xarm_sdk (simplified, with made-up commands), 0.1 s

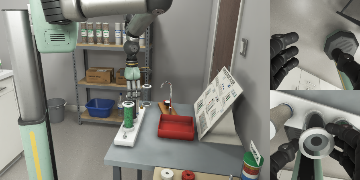R 370 -119 1026, 1 -4 -100, -8 -100 4, 49, tips 0 -32 144, 23 24 145, 0 35 147, -23 28 146. L 523 549 1253, 1 -1 -100, 11 -99 1, 52, tips 0 36 145, 23 -33 147, 0 -34 146, -23 -34 146. Base. Camera 125 -1115 1429, 24 91 -34, 97 -25 0
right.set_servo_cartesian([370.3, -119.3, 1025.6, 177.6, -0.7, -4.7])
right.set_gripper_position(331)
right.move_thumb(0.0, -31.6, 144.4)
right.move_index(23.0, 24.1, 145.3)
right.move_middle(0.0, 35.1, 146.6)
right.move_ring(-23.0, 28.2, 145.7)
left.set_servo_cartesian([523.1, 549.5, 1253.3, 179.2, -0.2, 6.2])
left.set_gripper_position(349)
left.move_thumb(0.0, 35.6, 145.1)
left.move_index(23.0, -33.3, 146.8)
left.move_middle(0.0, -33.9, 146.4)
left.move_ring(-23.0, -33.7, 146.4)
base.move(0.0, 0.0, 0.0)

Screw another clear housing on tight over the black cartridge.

right.set_servo_cartesian([373.1, -120.5, 1025.0, 177.4, -0.7, -33.2])
right.set_gripper_position(230)
right.move_thumb(0.0, -7.0, 137.0)
right.move_index(23.0, 16.4, 143.4)
right.move_middle(0.0, 13.7, 141.7)
right.move_ring(-23.0, 15.5, 142.7)
left.set_servo_cartesian([523.5, 549.4, 1253.2, 179.2, -0.2, 6.2])
left.set_gripper_position(350)
left.move_thumb(0.0, 36.1, 145.1)
left.move_index(23.0, -33.7, 146.9)
left.move_middle(0.0, -34.2, 146.1)
left.move_ring(-23.0, -33.4, 146.5)
base.move(0.1, 0.0, 0.0)
